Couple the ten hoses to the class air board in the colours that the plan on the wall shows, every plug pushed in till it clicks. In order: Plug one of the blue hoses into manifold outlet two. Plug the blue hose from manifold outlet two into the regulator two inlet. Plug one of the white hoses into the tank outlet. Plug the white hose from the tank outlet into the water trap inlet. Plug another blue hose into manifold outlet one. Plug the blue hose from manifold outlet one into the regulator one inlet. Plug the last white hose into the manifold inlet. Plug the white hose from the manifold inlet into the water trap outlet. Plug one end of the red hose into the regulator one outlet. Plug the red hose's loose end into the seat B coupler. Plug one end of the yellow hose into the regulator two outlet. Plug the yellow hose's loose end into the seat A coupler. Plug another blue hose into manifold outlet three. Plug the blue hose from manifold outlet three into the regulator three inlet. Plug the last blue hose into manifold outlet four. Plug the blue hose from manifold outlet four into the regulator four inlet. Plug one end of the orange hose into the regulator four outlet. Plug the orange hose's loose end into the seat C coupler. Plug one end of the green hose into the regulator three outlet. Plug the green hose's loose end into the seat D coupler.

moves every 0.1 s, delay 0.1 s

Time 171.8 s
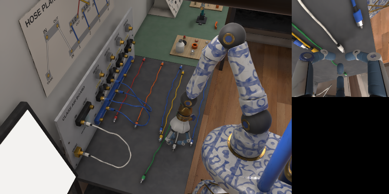C546 R532798460479596480518483403027t500479633i518511633m482510633e576664482

hold
hold
hold
hold
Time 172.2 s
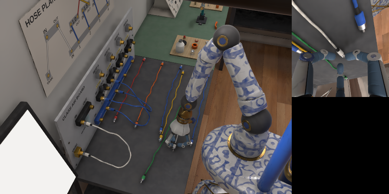C546 R532800460479596480518484403027t500479633i518511633m482510633e574664482

R499502500500499500500
R499504501
R499505501
R499505501
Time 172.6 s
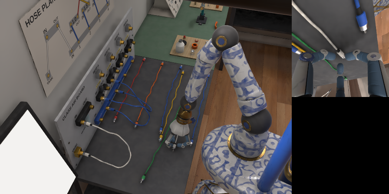C546 R532801460479596480519484403027t500479633i518511633m482510633e573666483

R499506501
R499506501
R500505500500499500500
R500504499
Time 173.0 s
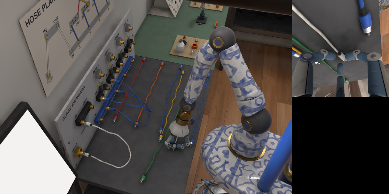C546 R532804460479596480519484403027t500479633i518511633m482510633e571668484

R500504500
R500504500
R500504500
R500504500
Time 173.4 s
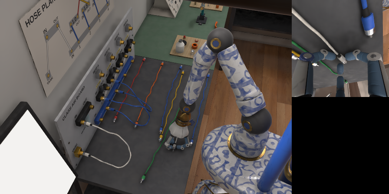C546 R532806460479596480519484403027t500479633i518511633m482510633e569669484

R500505500
R500499500
hold
hold
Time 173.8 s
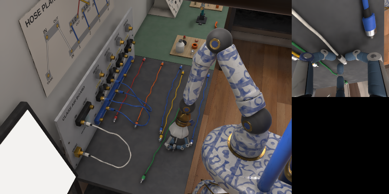C546 R532806460479596480519484403026t500479633i518511633m482510633e569669484

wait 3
R501501499t500506500i496497500m505497500
R502501499
R502502499i496497500
R501502500t500504500i496497500m505497499
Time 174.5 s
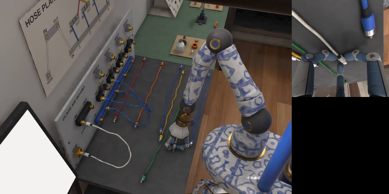C546 R532806460479596480519484403018t500484632i515509633m485508633e569669484

Rt500498500i499499499m501500499
Rt500504497i492495494m509496493
Rt500510492i484490487m517492486
Rt500515489i479488482m521489481
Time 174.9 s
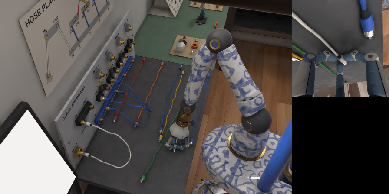C546 R532806460479596480519484403015t500485631i514508632m487507632e569669484

Rt500511493i483490487m517493487
Rt500507496i486489490m513499492
R500496500m512501494
R500492500
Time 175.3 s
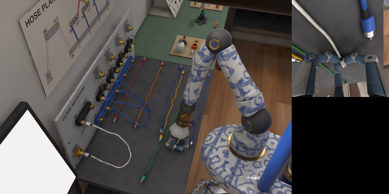C546 R532806460479596480519484403008t500489629i509512630m491498628e569669484

R500488500
R500485500
R500482500
R500482500
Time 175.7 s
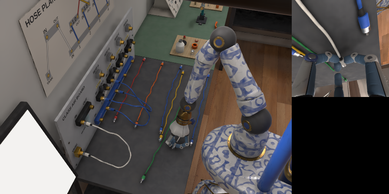C546 R532801460479596480519484403008t500489629i509512630m491498628e575665482

R500489500
R500496500t500507496
hold
hold
